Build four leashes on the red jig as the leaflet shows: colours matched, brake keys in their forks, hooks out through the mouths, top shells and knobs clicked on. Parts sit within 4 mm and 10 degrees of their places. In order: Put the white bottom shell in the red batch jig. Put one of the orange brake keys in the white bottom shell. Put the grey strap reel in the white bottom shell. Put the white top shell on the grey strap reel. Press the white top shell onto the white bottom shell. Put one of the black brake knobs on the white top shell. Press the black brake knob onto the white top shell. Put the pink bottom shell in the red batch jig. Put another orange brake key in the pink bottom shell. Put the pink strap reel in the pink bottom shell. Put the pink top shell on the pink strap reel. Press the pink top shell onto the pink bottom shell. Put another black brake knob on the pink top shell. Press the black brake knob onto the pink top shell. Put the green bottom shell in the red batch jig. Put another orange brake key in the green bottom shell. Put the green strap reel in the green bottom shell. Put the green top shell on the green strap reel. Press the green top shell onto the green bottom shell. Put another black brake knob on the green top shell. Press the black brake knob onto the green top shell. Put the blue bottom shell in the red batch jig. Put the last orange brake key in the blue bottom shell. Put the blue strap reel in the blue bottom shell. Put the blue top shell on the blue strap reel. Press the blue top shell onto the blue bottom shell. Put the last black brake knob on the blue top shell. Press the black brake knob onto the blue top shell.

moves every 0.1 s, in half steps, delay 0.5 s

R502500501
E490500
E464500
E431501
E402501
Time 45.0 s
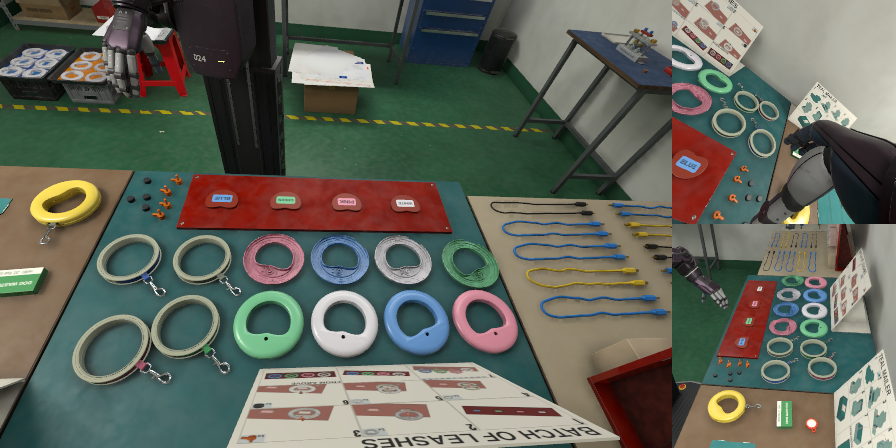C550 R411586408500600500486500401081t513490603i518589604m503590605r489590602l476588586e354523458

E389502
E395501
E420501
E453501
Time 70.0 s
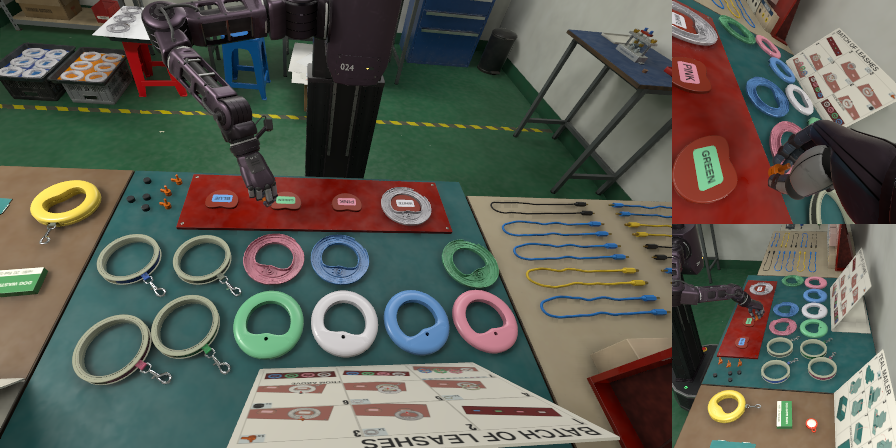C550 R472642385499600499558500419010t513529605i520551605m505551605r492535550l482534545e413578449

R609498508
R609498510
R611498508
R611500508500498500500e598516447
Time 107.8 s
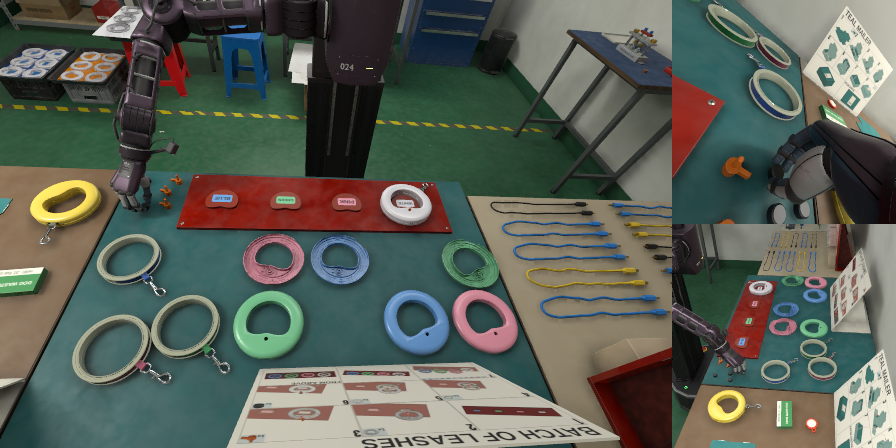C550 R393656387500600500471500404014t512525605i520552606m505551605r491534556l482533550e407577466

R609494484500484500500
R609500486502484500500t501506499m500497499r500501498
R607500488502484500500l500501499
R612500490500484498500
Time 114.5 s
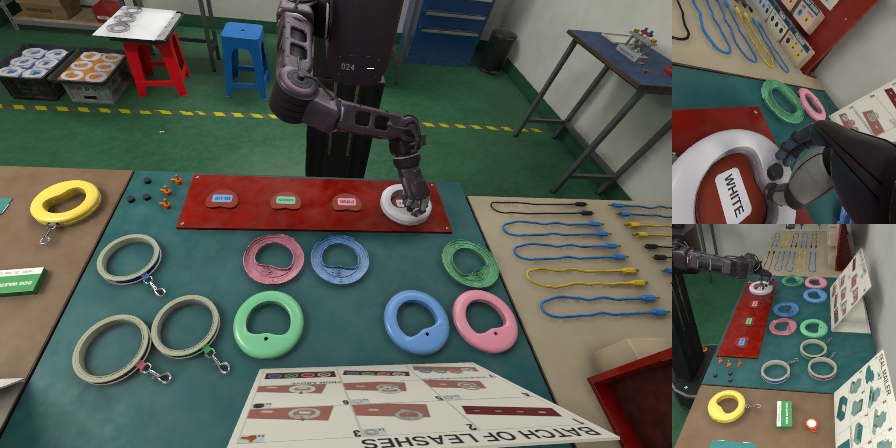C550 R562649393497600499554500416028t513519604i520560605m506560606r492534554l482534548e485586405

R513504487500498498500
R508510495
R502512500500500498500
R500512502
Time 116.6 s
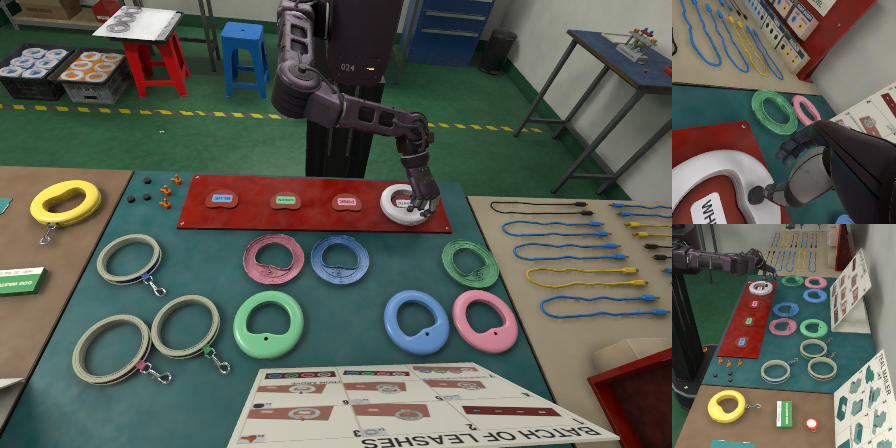C550 R565643388500600500555500416029t513518605i520560605m506560606r492534555l482533550e486582405

hold
R486500497500498500500t500496500i500504500m499504500e490492499
R469500493500496500500t500493500i500507500m499507500
R449498487500494500500
R432500484500490500500
R416500479500488500500
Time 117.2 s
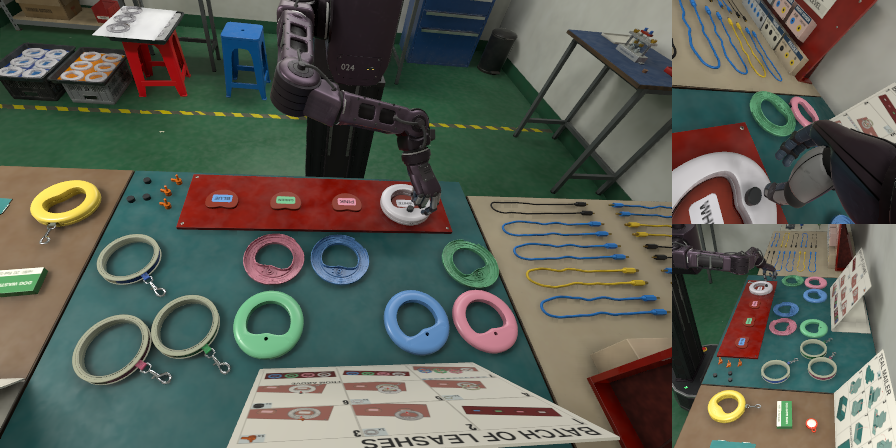C550 R565641388500600500555500416028t513519605i520560605m506560606r492534555l482533550e486581404

R406500476500488500500e409480514
R401498475500488500500
R399498475500488502500
R399500475500486502500
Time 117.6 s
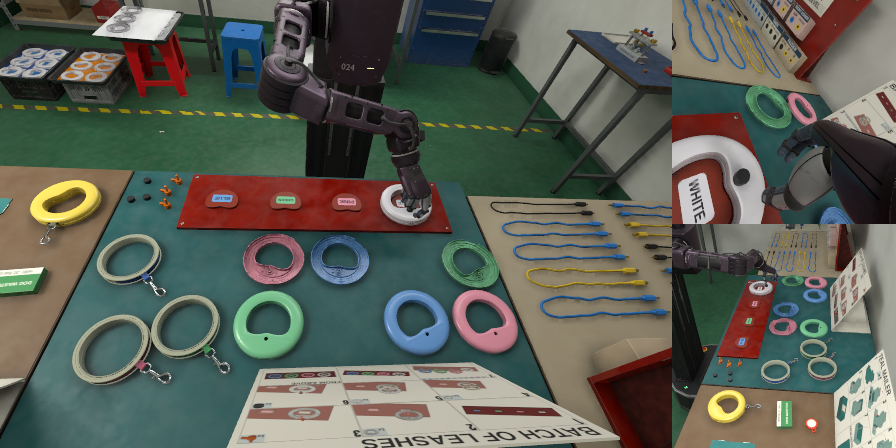C550 R557641385500600500557500418040t513513605i520566606m505566606r492534555l482533550e479580404

R401500475500486500500
R399500475500488500500
R399498475502488500500
R401498475502486502500
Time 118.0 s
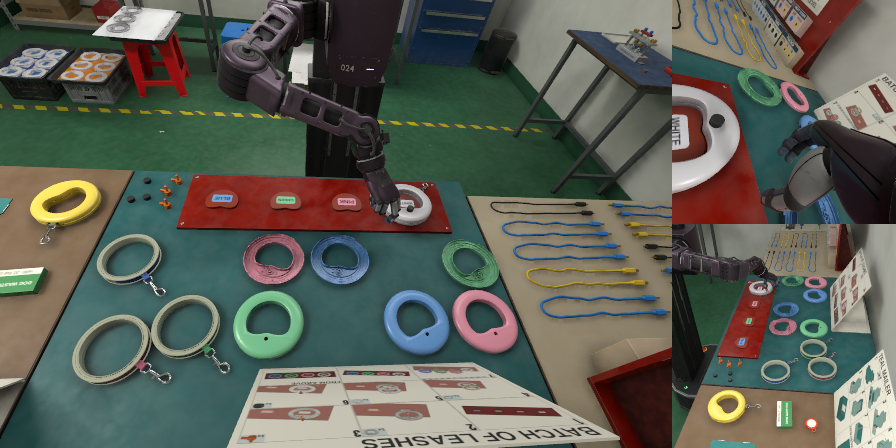C550 R534641379500600500566500425042t513512605i520566605m505567606r492534555l482533550e455576409

R401498473500486502500e457470534
R401498475498486500500e459486534
R401498473500486500500
R399502475500486500500
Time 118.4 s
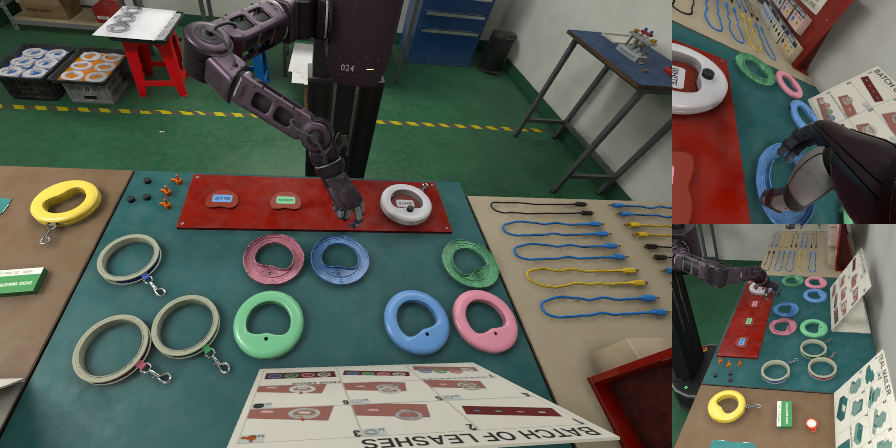C550 R515641374500600500572500430042t513512605i520567605m505567606r492534555l482533550e443573415

R402508477500486502500
R410516478500488502500
R420524479500488502500
R440536485
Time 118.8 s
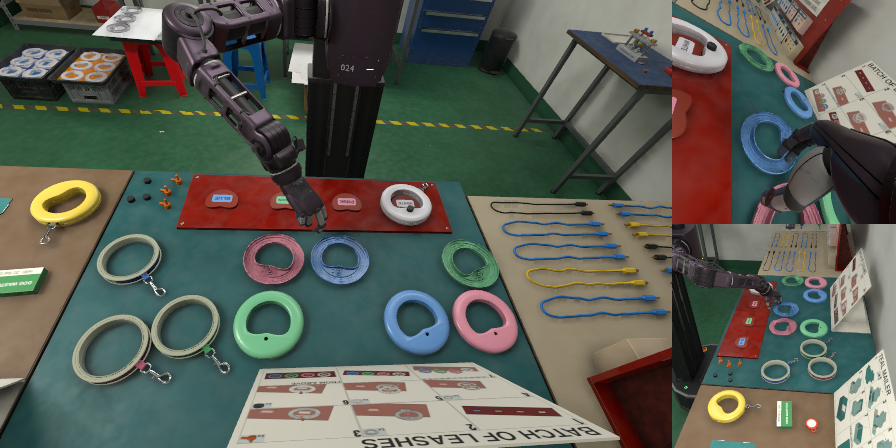C550 R491641367500600500579500439042t513512605i520567605m505567606r492534555l482533550e430570425

R463542491498494500500
R484536495e508518495
R494528499
R500514502500500502500
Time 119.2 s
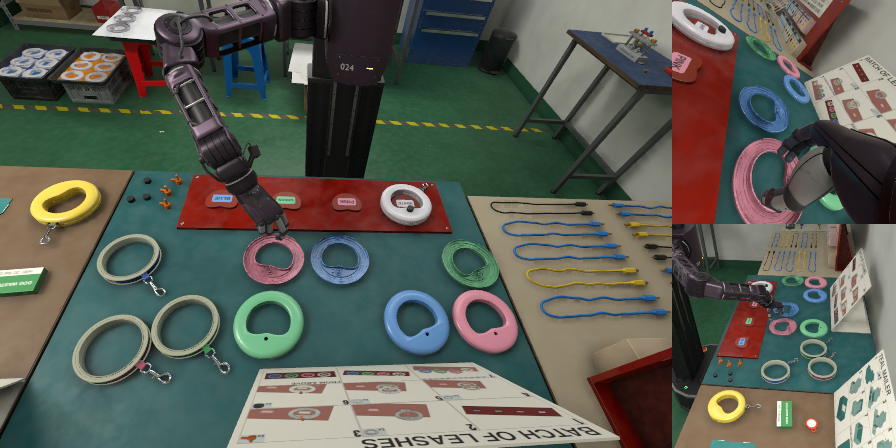C550 R473644363500600501584500445042t513512605i520567605m505567606r492534555l482533550e425576429

hold
R502498502
hold
hold
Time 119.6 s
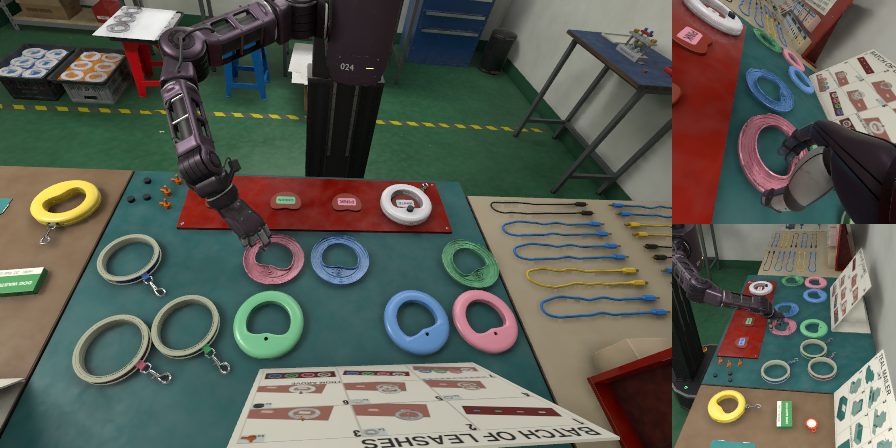C550 R465652361500600500586500449042t513512605i520567605m505567606r492534555l482533550e426583429

hold
hold
R504496502
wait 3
R500504502
R498510504
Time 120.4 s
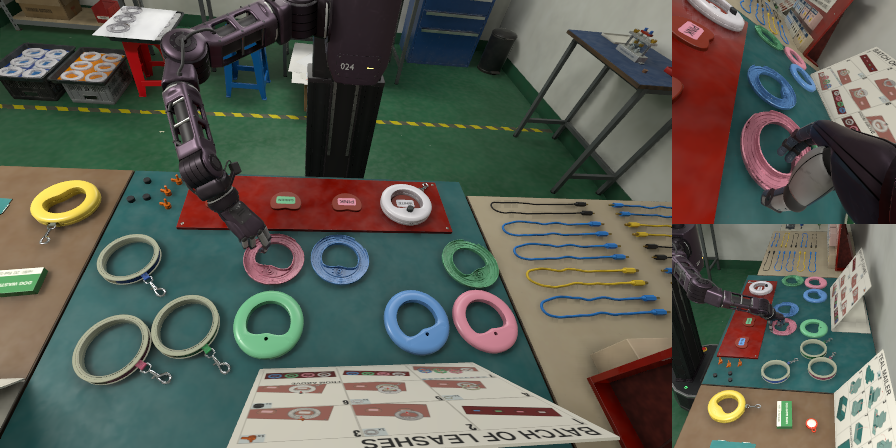C550 R465653361500600500586500449042t513512605i520567605m505567606r492534555l482533550e427583429

R500516504
R500520504
R502518502
R502512502
hold
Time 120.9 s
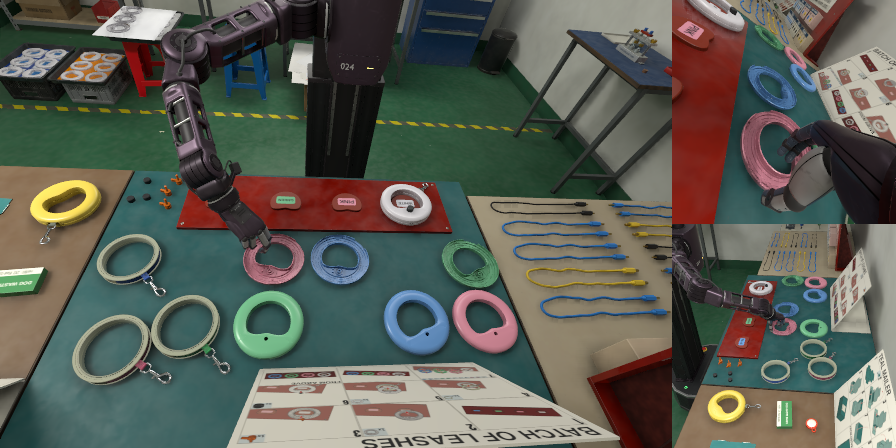C550 R465654361500600500586500449042t513512605i520567605m505567606r492534555l482533550e427583429

hold
hold
Rt500507500i500495500m500494500
hold
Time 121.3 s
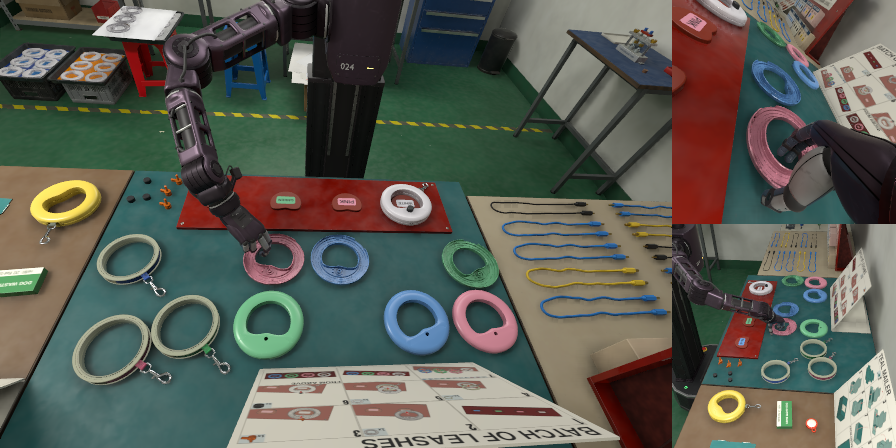C550 R465657361500600500586500449042t513512605i520567605m505567606r492534555l482533550e427585429

Ri500495500m500494500
Rt500507499i500494499m500494499
Rt500507500i500494500m500494500
Rm501494500
Rt500500499i500496501m501500500
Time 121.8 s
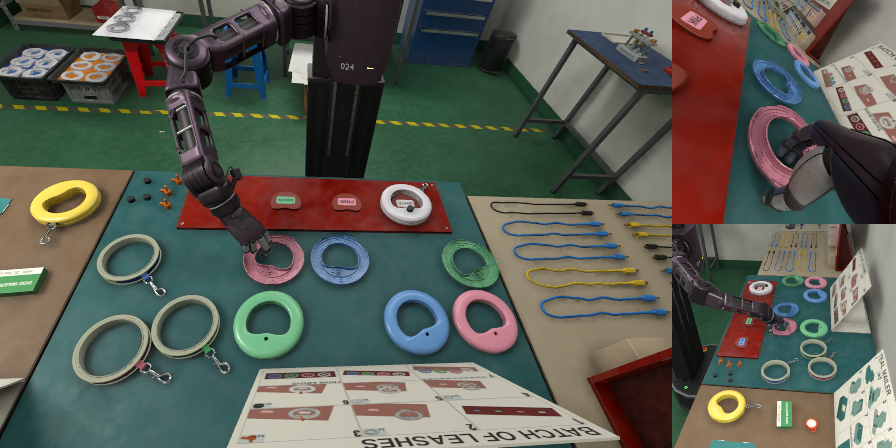C550 R465658361500600500586500449037t513514605i520564606m505564606r492534555l482533550e427586428

Rt500504499i500499500m500498499
Rt501509497i500498499m500496498r500500499l500500499
Rt501514496i500496498m499493497r500500497l500500498
R502492502t501513497m500494498
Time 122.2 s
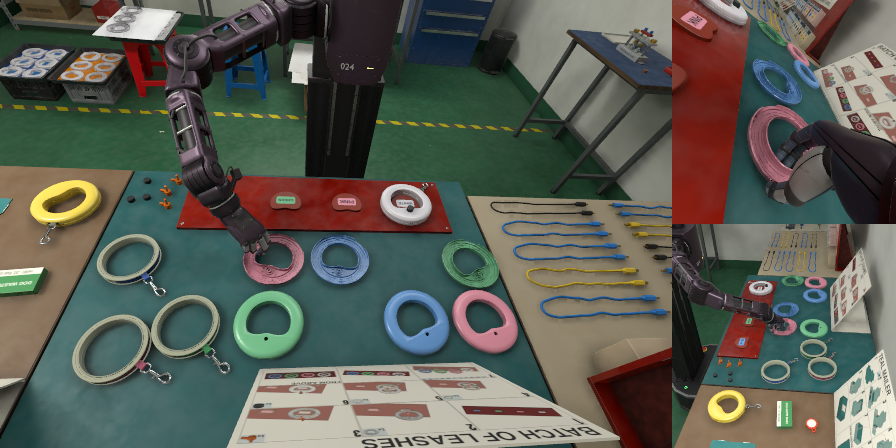C550 R465658361500600500586500449024t513521605i520558605m505558606r492534555l482533550e427586428

R502478502l501500498
R505458506t501511498i499495499m500493498r500500498l501500498
R513440511500498498500r500500498
R529438528500494498500
R550448548500492500500r500500498l500500498e478462522
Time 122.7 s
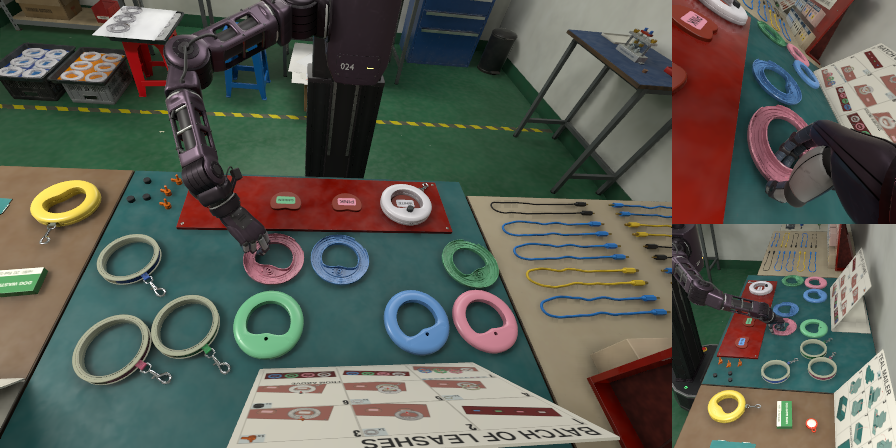C550 R465658361500600500586500449023t513522604i520557605m505558606r492534554l482533549e427586428

R566462564500490500500e480464522
R575478572500488498500e487474513
R575490574500488498500t500511497r500501498l500501499
R577498573500488498500
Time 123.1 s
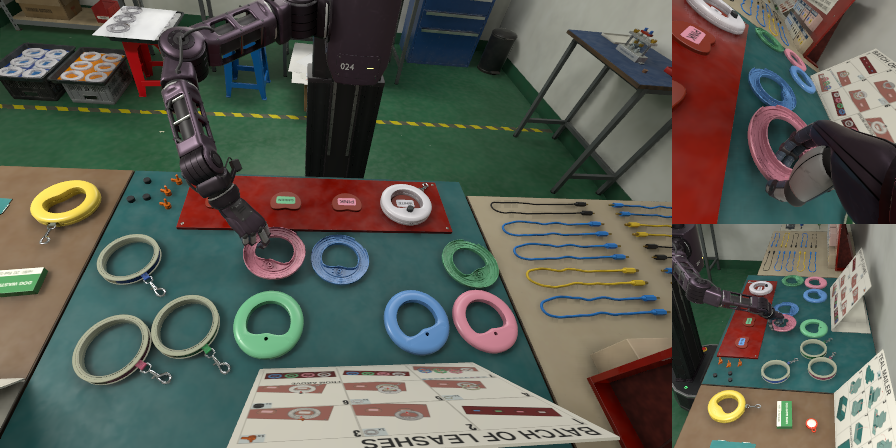C550 R466650362500600500586500449022t513522605i520557605m506558606r492534551l483533546e425581430

R577498571500488498500
R577500573500486498500
R575504574500486498500r499501499l500501499
R570510568502488498500
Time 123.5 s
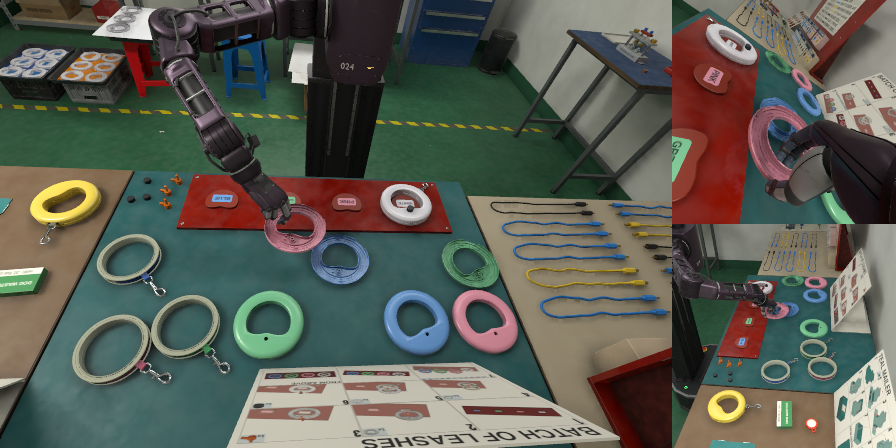C550 R478642374500600499589499455022t513522605i520557605m506557606r492534550l482533545e422574434

R559518557502492498500
R544528542500494498500
R526532526500496498500
R513530513e509514491
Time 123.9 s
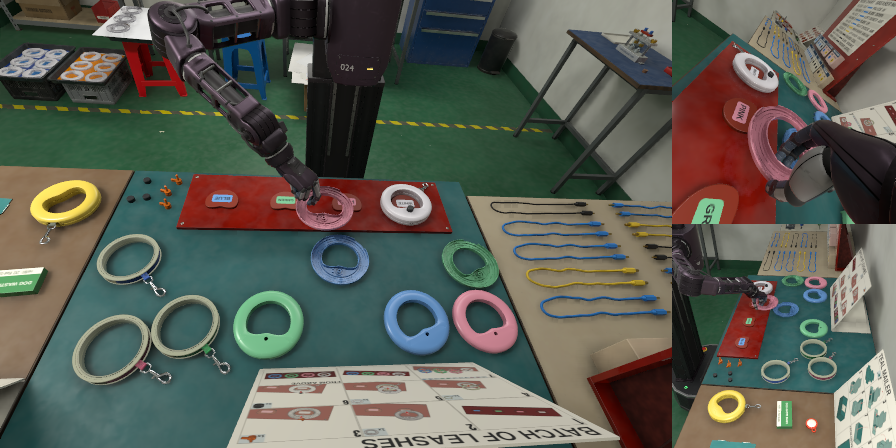C550 R494642389501600499593498464022t513522605i520557605m506558606r492535548l482534544e422572433

R504520504e507504493
Re502500498
hold
hold
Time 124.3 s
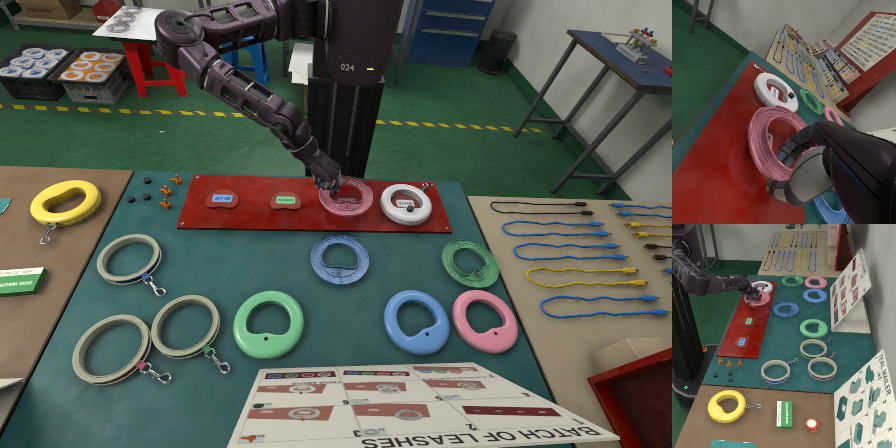C550 R506646401502600499595498470022t513522605i520557605m506558606r491536547l482535543e426575428

hold
R500504502500498502500
R500510504498498504500
R502510502
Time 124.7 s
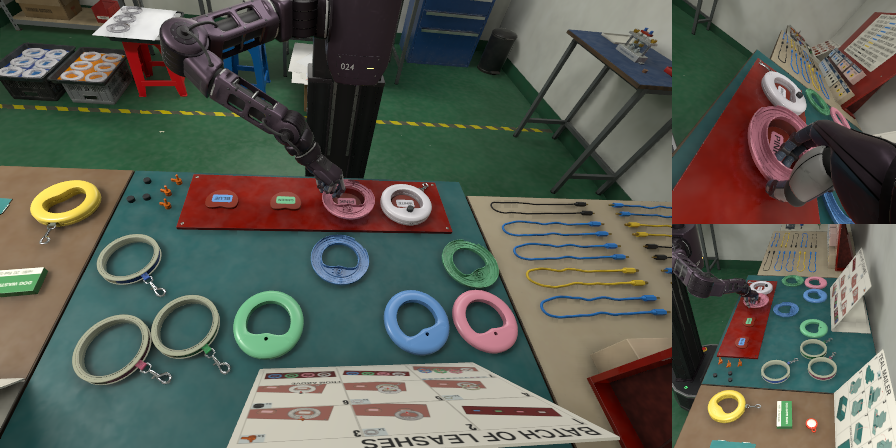C550 R508650403503600499596497471022t513522605i520557605m506558606r491536547l482535543e428577427

R502510502
R502510502
R502510502
R502508502
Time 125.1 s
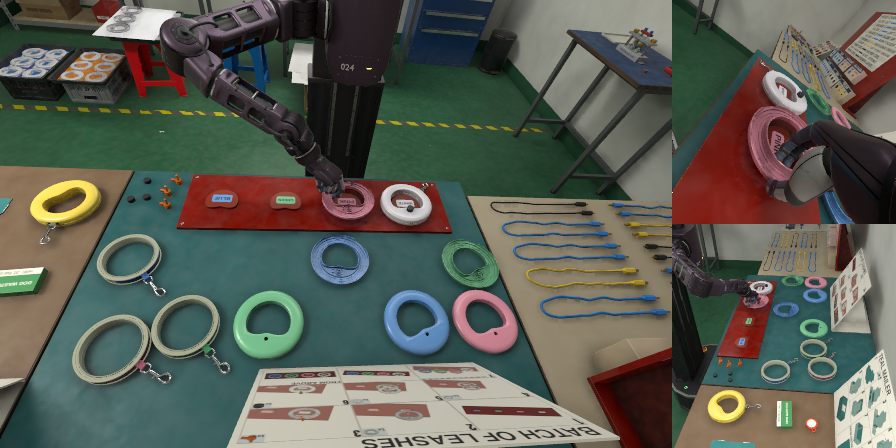C550 R507651403502600499596498472022t513522605i520557605m506558606r491536547l482535543e428577427

R502506502
hold
hold
hold
